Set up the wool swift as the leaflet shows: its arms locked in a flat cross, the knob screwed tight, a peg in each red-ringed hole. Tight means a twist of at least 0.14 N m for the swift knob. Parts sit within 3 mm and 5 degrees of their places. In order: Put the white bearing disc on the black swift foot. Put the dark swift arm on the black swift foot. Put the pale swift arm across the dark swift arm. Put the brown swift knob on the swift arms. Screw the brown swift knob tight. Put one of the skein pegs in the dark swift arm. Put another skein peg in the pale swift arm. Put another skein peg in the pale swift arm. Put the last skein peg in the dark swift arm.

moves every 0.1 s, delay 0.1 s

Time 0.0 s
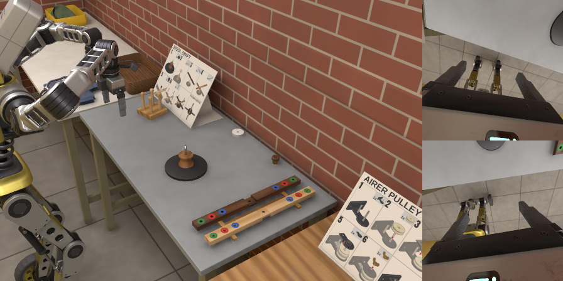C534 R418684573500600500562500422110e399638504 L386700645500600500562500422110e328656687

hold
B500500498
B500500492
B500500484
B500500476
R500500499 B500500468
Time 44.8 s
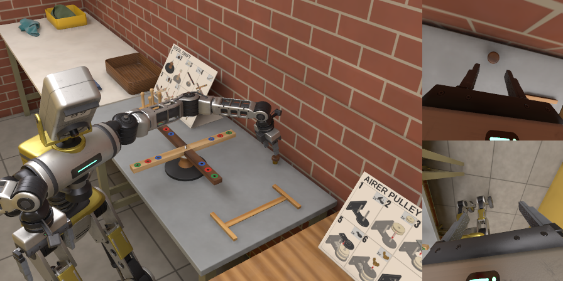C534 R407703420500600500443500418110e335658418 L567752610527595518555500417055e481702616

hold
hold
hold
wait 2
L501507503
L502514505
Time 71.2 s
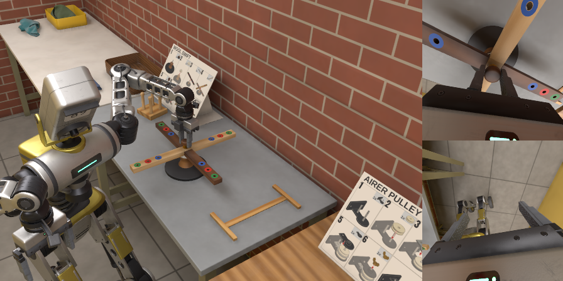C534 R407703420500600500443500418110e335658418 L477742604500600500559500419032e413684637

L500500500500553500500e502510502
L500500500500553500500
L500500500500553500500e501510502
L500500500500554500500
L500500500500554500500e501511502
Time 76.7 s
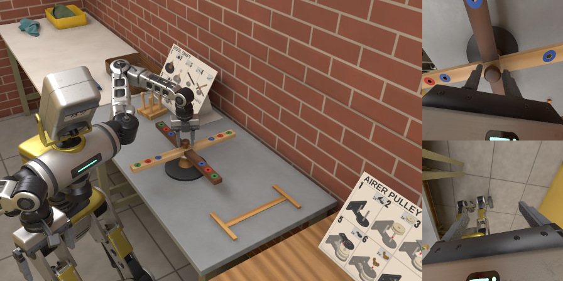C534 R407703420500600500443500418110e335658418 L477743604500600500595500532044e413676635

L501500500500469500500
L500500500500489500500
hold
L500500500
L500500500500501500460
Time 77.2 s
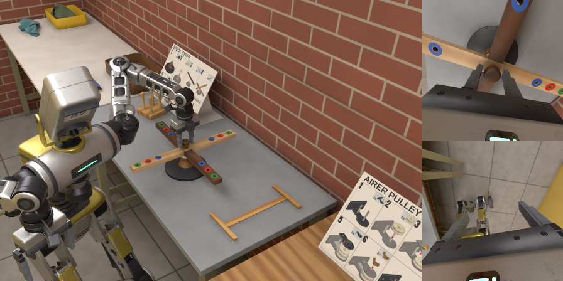C534 R407703420500600500443500418110e335658418 L477743604500600500576500565044e413674634

L500500500500500500460
L500500500500500500460
L500500500500500499490
L500500500500504499490
L500500500500523500490
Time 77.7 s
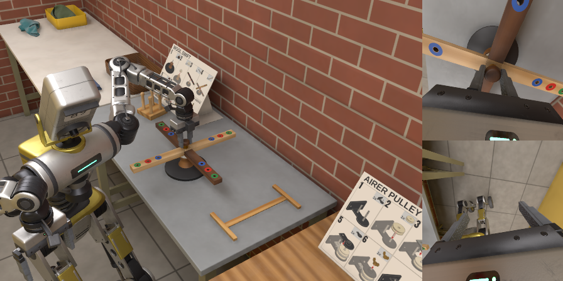C534 R407703420500600500443500418110e335658418 L477743604500600500577500564032e412674634

L500500500500543500500e500511504
L500500500500551500500
L500500500500553500500e501513504
L500500500500553500500
L500500500500553500500
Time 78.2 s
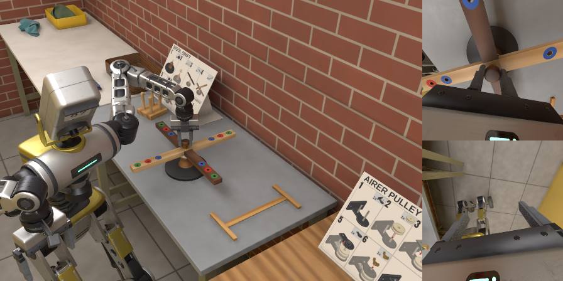C534 R407703420500600500443500418110e335658418 L477743604500600500599500487032e413680636

L500500500500554500500e500512503
L500500500500554500500
L500500500500553500500
L500500500500553500500e502509502
L500500500500553500500
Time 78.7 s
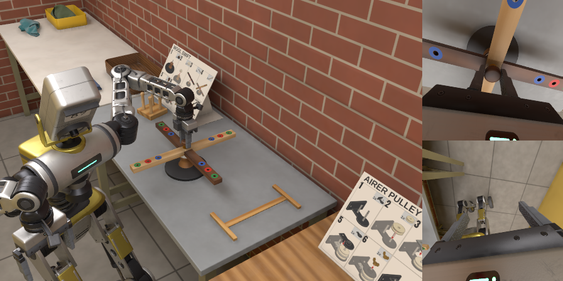C534 R407703420500600500443500418110e335658418 L477743604500600500542500409032e413685637

L500500500500553500500e502511502
L500500500500554500500
L500500500500554500500
L500500500500553500500e500509502
L500500500500553500500
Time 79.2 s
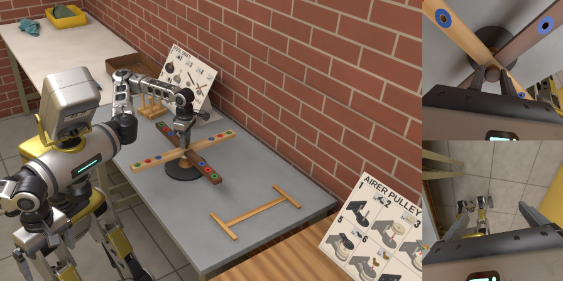C534 R407703420500600500443500418110e335658418 L477743604500600500445500416032e414690638

L500500500500554500500
L500500500500554500500e501508501
L500500500500553500500
L500500501500553500500e500510501
L500500500500554500500
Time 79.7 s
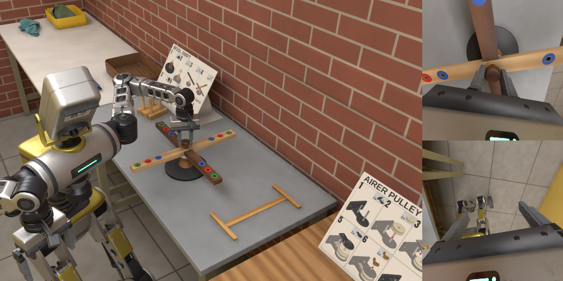C534 R407703420500600500443500418110e335658418 L477743604500600500400500502032e414695639

L500500500500554500500
L500500500500553500500e502506500
L500500500500553500500
L500500500500553500500e502507500
L500500500500553500500
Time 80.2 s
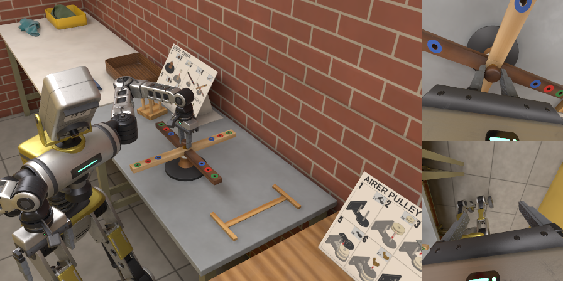C534 R407703420500600500443500418110e335658418 L477743604500600500448500586032e415698639

L500500500500554500500e502505500
L500500500500550500500
L500500500500531500500
L500500500500511500500
hold
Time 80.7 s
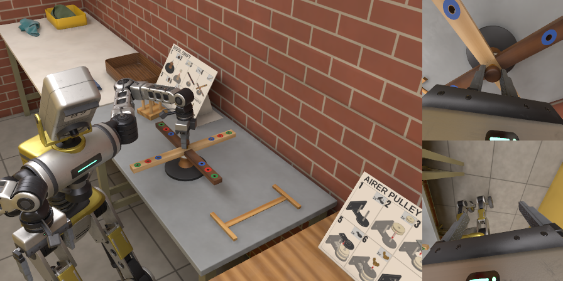C534 R407703420500600500443500418110e335658418 L477743604500600500523500597032e415699639

hold
L500500500500500500512
hold
hold
hold
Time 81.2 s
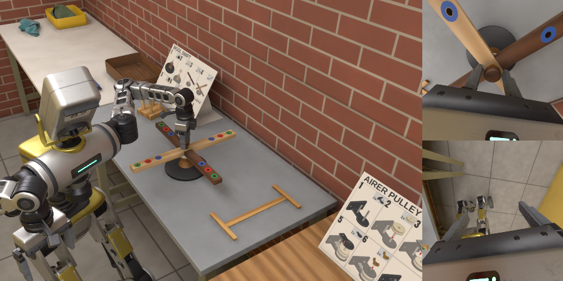C534 R407703420500600500443500418110e335658418 L477743604500600500524500597044e415699639

L500500500500496500500e500502500
L500500500500479500500e501501500
L500500500500462500500
L500500500500454500500e499495500
L500500500500452500500
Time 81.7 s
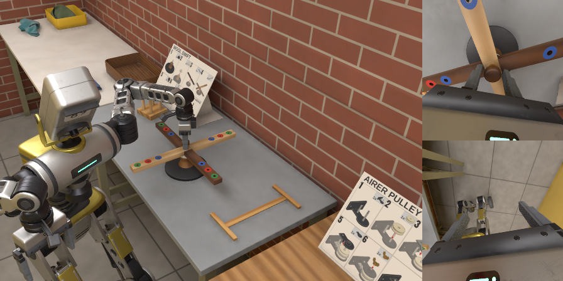C534 R407703420500600500443500418110e335658418 L477743604500600500476500597044e415699639

L500500500500451500500e499495500
L500499500500451500500
L500500500500452500500e499496500
L500500501500452500500
L500500500500452500500
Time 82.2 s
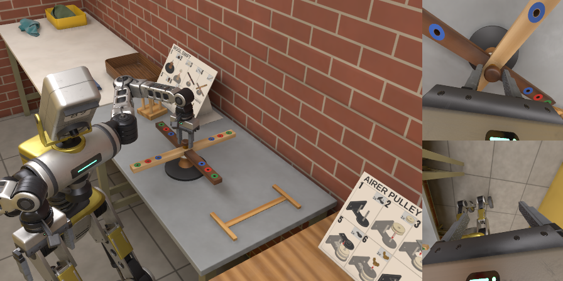C534 R407704420500600500443500418110e335658418 L477743604500600500408500540044e414695639

L500500500500452500500e501494499
L500500500500452500500
L500500500500451500500e499496500
L500500500500451500500
L500500500500452500500
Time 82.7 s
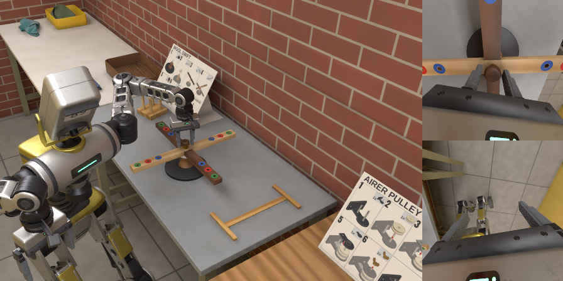C534 R407703420500600500443500418110e335658418 L477743604500600500408500460044e414693639

L500500500500452500500e500494499
L500500500499455500500
L500500500499472500500
L500500500
L500500499500499500500
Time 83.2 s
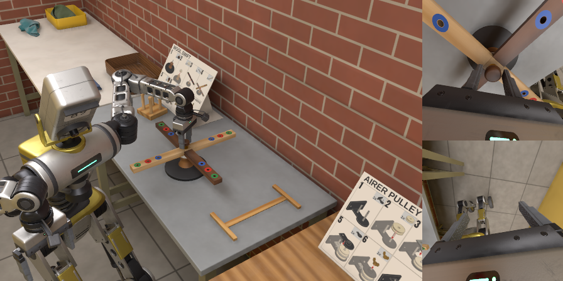C534 R407703420500600500443500418110e335658418 L477743604500600500456500410044e413689638

hold
L500500500
L500500500500500500460
L500500500500500500460
L500500500500500500461
hold
